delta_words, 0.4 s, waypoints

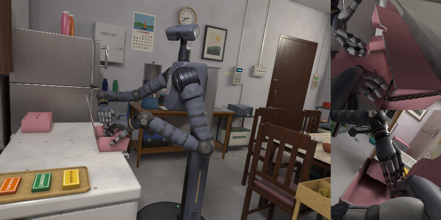R -297 353 1196, 21 93 -29, 29 -35 -89, 95, tips 100 -3 88, 21 106 124, 4 107 125, -13 107 122, -27 101 104. L -239 377 1012, -63 71 -31, 53 11 -84, 49, tips 15 -17 124, 21 -85 125, 4 -77 125, -12 -76 121, -27 -78 109. Base. Camera 1281, 2 19 98, 99 -10 0

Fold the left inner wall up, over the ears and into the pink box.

R right 3 down 12 near 6 tipnear 2 tipright 1 close 8t514508481i500500500m500500500r500500499l499503498 L right 0 close 2t500499500i500502500m500501500r499500500l500499500 B500500500
